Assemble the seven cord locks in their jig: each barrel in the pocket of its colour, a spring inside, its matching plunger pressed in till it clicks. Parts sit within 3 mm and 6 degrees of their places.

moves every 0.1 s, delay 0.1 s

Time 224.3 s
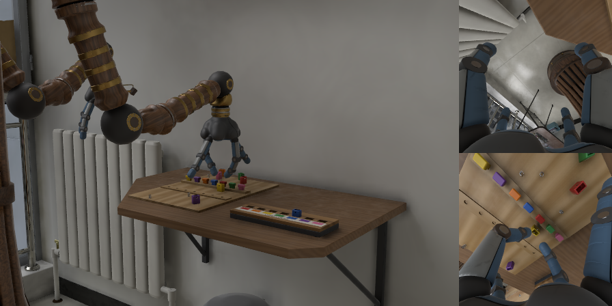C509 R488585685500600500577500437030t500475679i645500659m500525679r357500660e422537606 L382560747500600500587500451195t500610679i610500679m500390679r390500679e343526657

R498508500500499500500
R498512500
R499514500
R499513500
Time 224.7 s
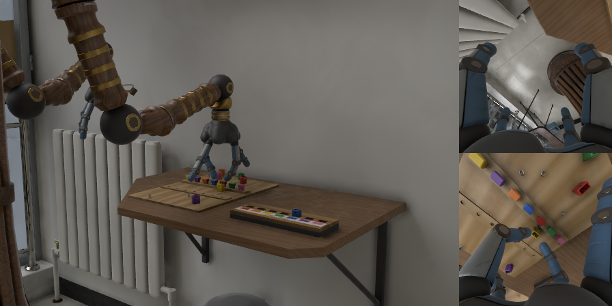C509 R488589685500600500578500438030t500475679i645500659m500525679r357500660e422537606 L382560747500600500587500451195t500610679i610500679m500390679r390500679e343526657

R498511499t500503500m500498500r497500498
R498506499t500505500m500495500
R499502499t500505500
R499500500t500505500m500495500
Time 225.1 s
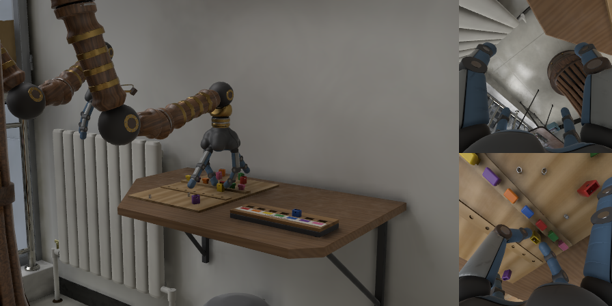C509 R488594685500600500578500438024t500479679i645500659m500522679r355500658e421537606 L382560747500600500587500451195t500610679i610500679m500390679r390500679e343526657

Rt500505500m500495500
Rt500503500m500499500
Rt500502499i500500499m500497498r502500502
Rt500501498i498500501m500496497r505500504
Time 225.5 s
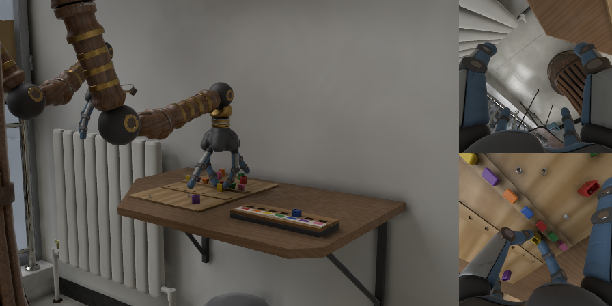C509 R488594685500600500578500437019t500482680i645500659m500521680r354500658e421537606 L382560747500600500587500451195t500610679i610500679m500390679r390500679e343526657

Ri498500502r506500505
R499498499r506500505
R499493499
R500486497i501500499m500498499r503500502
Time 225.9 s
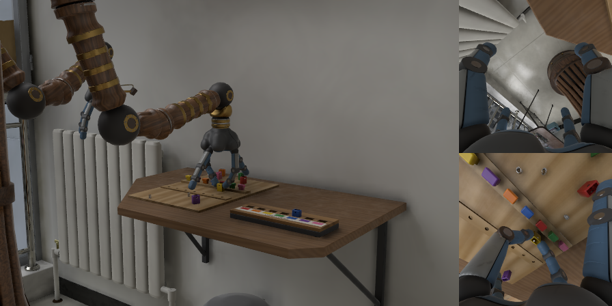C509 R488594685500600500578500438019t500481679i640500663m500519678r360500662e421537606 L382560747500600500587500451195t500610679i610500679m500390679r390500679e343526657

R505479487
R511475474e503500492
R517482462e499501489
R521491455e496502489
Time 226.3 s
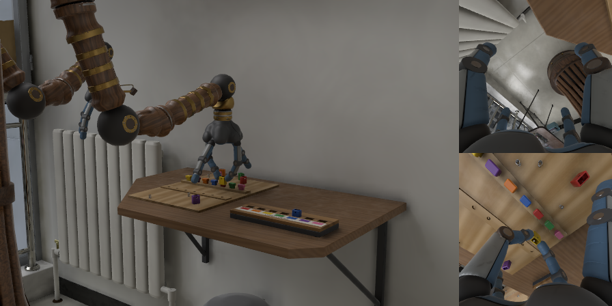C509 R490586679500600500578500437019t500481679i639500664m500520679r363500665e420538604 L382560747500600500587500451195t500610679i610500679m500390679r390500679e343526657

R522496452e496502489
R522498451
R523499451
R523499452
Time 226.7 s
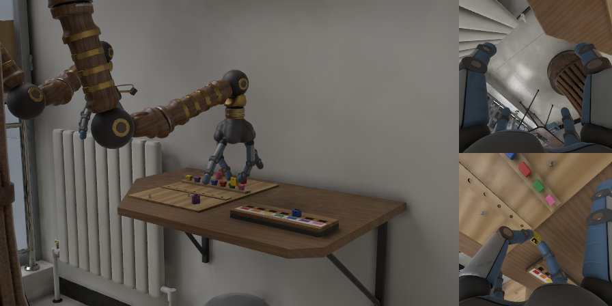C509 R501584656500600501578501438019t500481679i638500664m500520679r363500664e417539598 L382560747500600500587500451195t500610679i610500679m500390679r390500679e344526657

R522499451
R522499451499501499500
R522499451
R522499452
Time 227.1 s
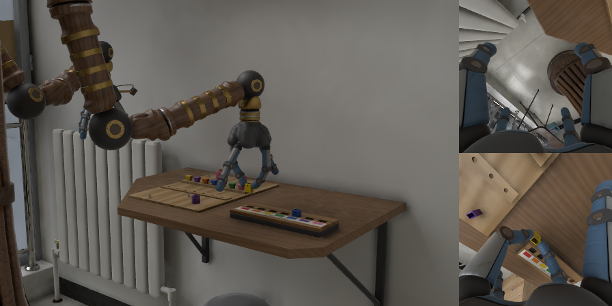C509 R511584634500600501578500437019t500481679i638500664m500520679r363500664e417539595 L382560747500600500587500451195t500610679i610500679m500390679r390500679e344526657

R521499454
R520500458e513496487
R516503465
R511506473
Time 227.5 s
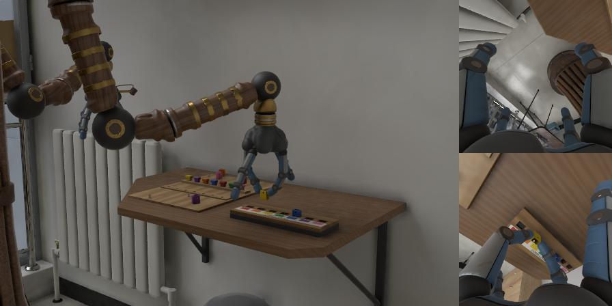C509 R519584617500600500578500437019t500481679i638500664m500520679r363500664e421538591 L382560747500600500587500451195t500610679i610500679m500390679r390500679e344526657

R506506485
R501506494
R499504499
hold
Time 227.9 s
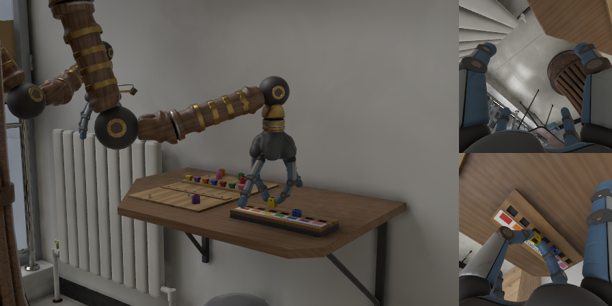C509 R523588609500600500578500437019t500481679i638500664m500520679r363500664e422537589 L382560747500600500587500451195t500610679i610500679m500390679r390500679e344526657

hold
hold
R499501500
R499503500
R499503500
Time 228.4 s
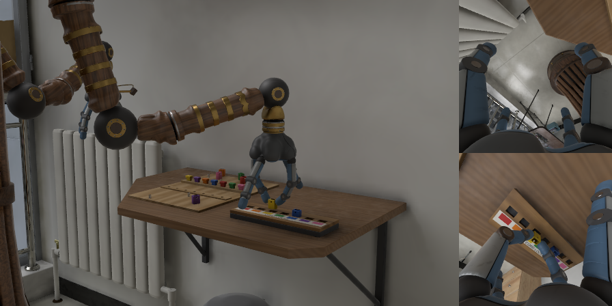C509 R523588609500600500578500437019t500481679i638500664m500520679r363500664e422537589 L382560747500600500587500451195t500610679i610500679m500390679r390500679e344526657

R499503500
R498503500
R498503499
hold
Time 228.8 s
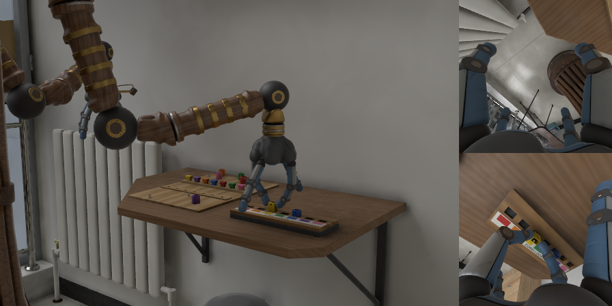C509 R523591610500600500578500437019t500481679i638500664m500520679r363500664e421538589 L382560747500600500587500451195t500610679i610500679m500390679r390500679e344526657

R499500500
hold
hold
hold
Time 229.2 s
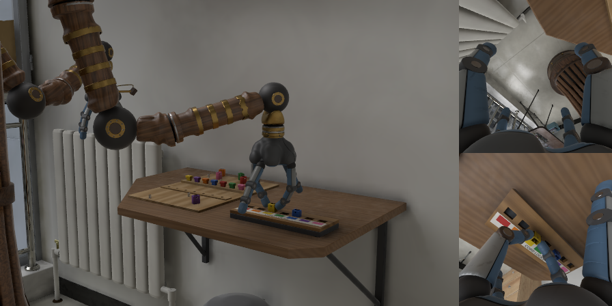C509 R523591610500600500578500437019t500481679i638500664m500520679r363500664e421538590 L382560747500600500587500451195t500610679i610500679m500390679r390500679e344526657

R499500500t500501500i501500499m500499500
R499502500t500501500i501500500m500499500
Rt500499500i501500500m500501500
Rt500498500m500502500
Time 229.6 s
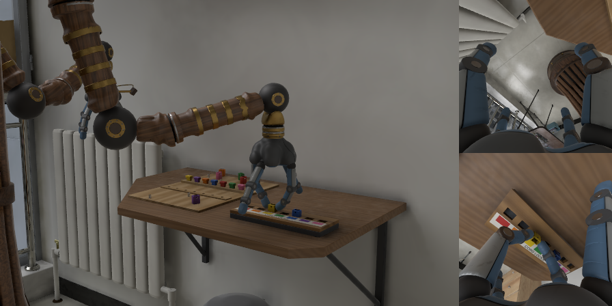C509 R523592610500600500578500437020t500481679i638500665m500520679r363500664e421538590 L382560747500600500587500451195t500610679i610500679m500390679r390500679e344526657

Rt500497500m500503500
Rt500497500m500503500
Rt500496500i505500496r496500497
Ri506500495m500502500r494500495
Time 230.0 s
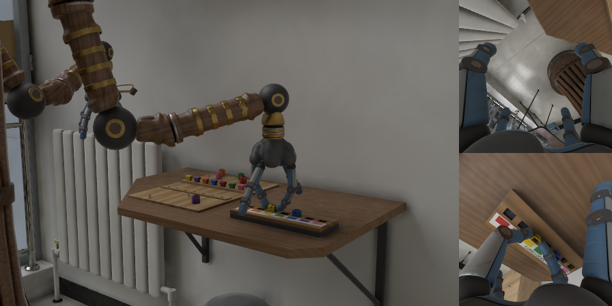C509 R523592610500600500578500437026t500477679i637500666m500523679r363500664e421538590 L382560747500600500587500451195t500610679i610500679m500390679r390500679e344526657

R499498500r493500495
R499492500i505500495r495500496
R498485503r497500498
R496478513500501500500i505500496
